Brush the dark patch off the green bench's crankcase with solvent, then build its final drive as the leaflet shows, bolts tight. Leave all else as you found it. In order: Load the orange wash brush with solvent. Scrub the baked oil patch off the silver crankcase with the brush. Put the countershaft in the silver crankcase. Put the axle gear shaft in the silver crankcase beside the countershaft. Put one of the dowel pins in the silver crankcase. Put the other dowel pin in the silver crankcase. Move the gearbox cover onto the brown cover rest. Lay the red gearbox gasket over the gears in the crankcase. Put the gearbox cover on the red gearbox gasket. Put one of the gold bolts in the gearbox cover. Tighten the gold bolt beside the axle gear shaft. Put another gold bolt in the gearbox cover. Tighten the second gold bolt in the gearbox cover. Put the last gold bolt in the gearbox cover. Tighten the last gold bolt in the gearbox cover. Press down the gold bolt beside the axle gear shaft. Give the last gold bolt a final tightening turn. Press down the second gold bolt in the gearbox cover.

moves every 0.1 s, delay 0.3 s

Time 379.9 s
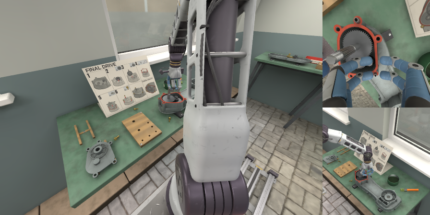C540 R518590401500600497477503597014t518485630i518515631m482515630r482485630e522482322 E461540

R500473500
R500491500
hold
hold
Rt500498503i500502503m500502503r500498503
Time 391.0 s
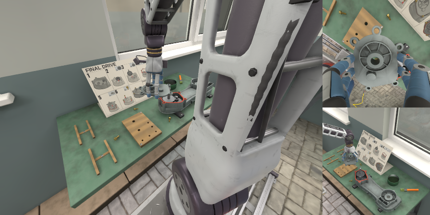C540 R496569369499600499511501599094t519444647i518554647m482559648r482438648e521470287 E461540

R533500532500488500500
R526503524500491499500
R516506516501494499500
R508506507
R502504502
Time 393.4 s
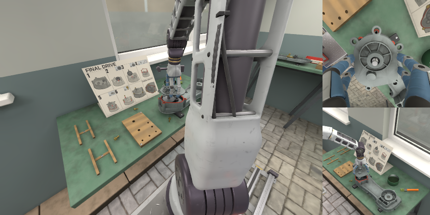C540 R515584388500600500487500599094t519444647i518554647m482559648r482438648e522475307 E461540

R500509500
R500507500
R500504500
R500502500
hold
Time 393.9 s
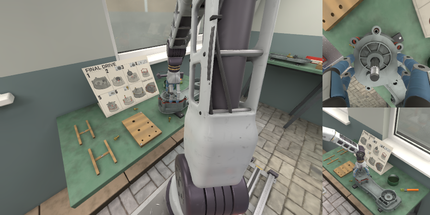C540 R516593388500600500487500599094t519444647i518554647m482559648r482438648e522477312 E461540

hold
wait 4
R499500500t500506500i500489500m500492501r500510501
Rt500500499i500500501m500500501r500500501
Rt500499500i500501500m500501500r500499500
R500499500
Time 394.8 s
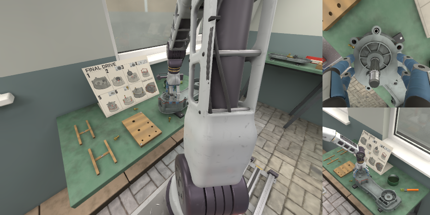C540 R516594388500600500487500599094t519444647i518554647m482559648r482438648e522477312 E461540

Rt500499501i500501500m500501500r500499500
Rt500497500i500503500m500503500r500498500
Rt500493500i500508500m500506500r500494500
Ri500509499m500506499r500494499
hold
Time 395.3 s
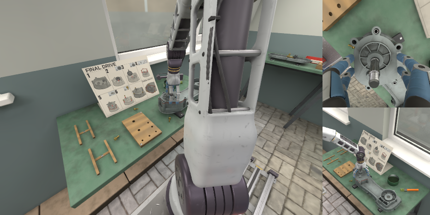C540 R515594388499600500487500599098t519442647i518555647m482561648r482436648e522477312 E461540

Rm500501499
Rt500499499i500502500r500500499
Rm500499499r500501499
Rr500502499
Rr500502500
Rr500502500
Rr500502500
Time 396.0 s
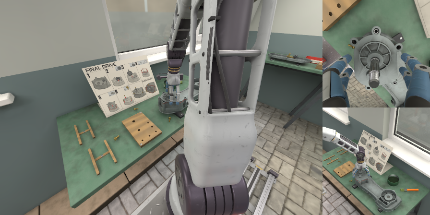C540 R515594388499600500487500599115t519435647i518566646m482566647r482431647e522477312 E461540

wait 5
R500485500
R500471500
R500464500
R499466500t500502500i500498500m500498500r500502500
R495469500500499499500t500505500i500494500m500494500r500505500
R487474500501498497500t500508500i500491500m500491500r500508500
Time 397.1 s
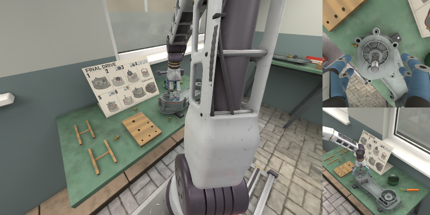C540 R515585388499600500487500599115t519434646i518566646m482565646r482435647e522475307 E461540

R469483500503496494500t500510500i500490500m500489500r500510500
R452492499505493490500t500509500i500489500m500489500r500511500
R441499499505492488500t500507500i500489500m500489500r500512500
R439501499505492488500t500505500i500488500m500489500r500512500
R441505500505492488500t500505500i500488500m500488500r500512500
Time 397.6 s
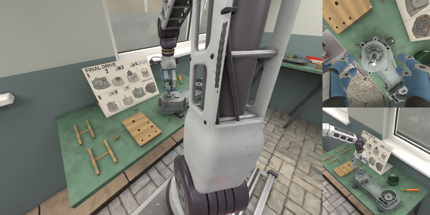C540 R506573388506600503482498598096t519444646i518556646m482555646r482444647e520473302 E461540

R445509499505491488500t500507500i500488500m500488500r500512500
R451520499505491487500t500508500i500488500m500488500r500512500
R458531499505492487500t500509500i500488500m500488500r500512500
R465542499504492487500t500508500i500488500m500488500r500512500
R470549499503492487500t500509500i500488500m500488500r500512500
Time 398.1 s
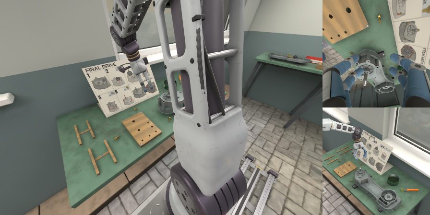C540 R476576388528595515466495594069t519454646i518539646m482538646r482461647e505476305 E461540

R475550499503493488500t500510500i500495500m500495500r500505500
R480545499503494490500t500511500i500495500m500495500r500505500
R487534500502496494500t500511500i500497500r500503500
R494524500t500502500i500494499m500495499r500506499
R499513500t500512496i500479493m500479493r500521493
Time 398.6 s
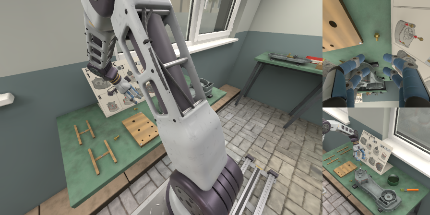C540 R460599388547584526452499588040t519468646i518524647m482524646r482476647e484488316 E461540

R500508500500500500500t500502500i500499500m500499500r500501500
Rt500502500i500499500m500499500r500501500
Rt500499502i500511503m500510503r500490503
Ri500506502m500506502
Rr500495501
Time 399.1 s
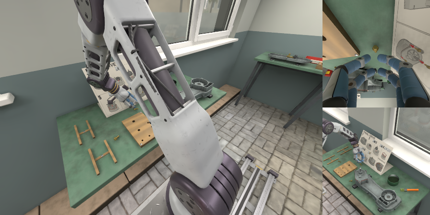C540 R458608388550582528450500587017t518480645i518513644m482513644r482487644e476494321 E461540

R500500500
hold
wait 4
R501507500500499500500t500501500i500499500m500499500r500501500
R501514500
R501516500
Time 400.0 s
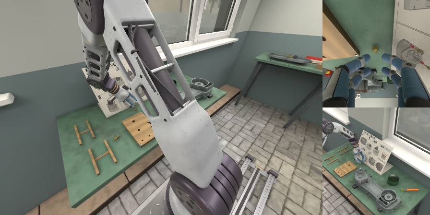C540 R458608388550582528450500587025t519479646i518521647m482521647r482479646e476494321 E461540

R501514499
R501511499
R500508500
hold
Ri500501500
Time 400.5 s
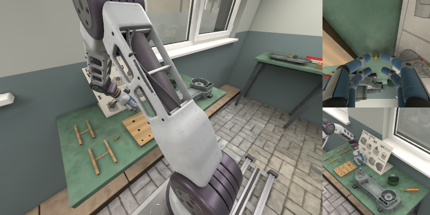C540 R458615388550582529450500586024t519480646i518520647m482520647r482480646e474497323 E461540

R500502500500499500500t500501500i500499500m500498500r500501500
Rt500505500i500495500m500495500r500504500
Ri500496500m500495500
Rt500505500i500495500m500495500r500504500
Rt500505500i500495500m500495500r500504500
Rt500505500i500495500m500495500r500504500
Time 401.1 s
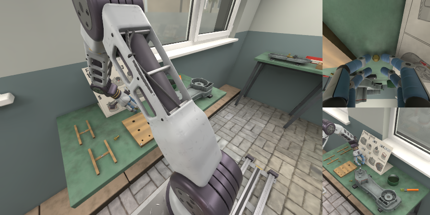C540 R458616388549582529449500586020t518482647i518519647m482517647r482482646e474498323 E461540

Rt500505500i500494500m500495500r500504500
R501502499t500505500m500495500r500504500
Rt500499500i500499499m500495500r500504500
Rt500499500m500495500r500504500
Ri500498499r500504500
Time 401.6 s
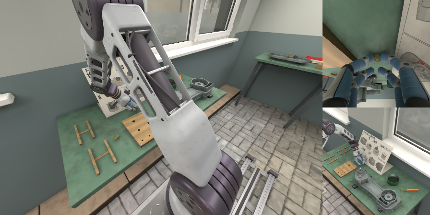C540 R458616388549582530449499586012t518489647i518517647m482510647r482487646e474497323 E461540

Ri500499500r500505500
Rr500505500
Rt500503499i500495498m500494497r500504498
Ri500494498m500493497r500504497
Rt500504498r500504497
